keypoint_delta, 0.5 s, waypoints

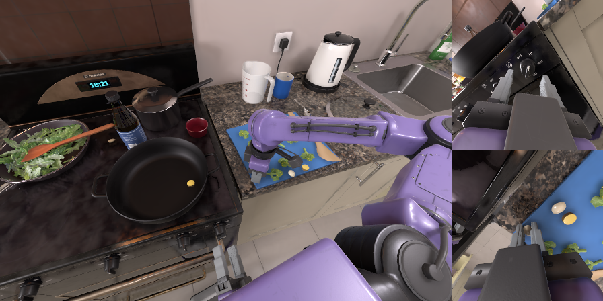R 96 512 326, 0 100 0, 32 0 95, 16. L -2 597 131, -28 0 96, 62 77 18, 56. Base. Head -26 50. Camera 1445, 0 77 64, 100 0 0

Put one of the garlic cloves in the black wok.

R478455494502500504499500495 L500500500 B500500500 E500500
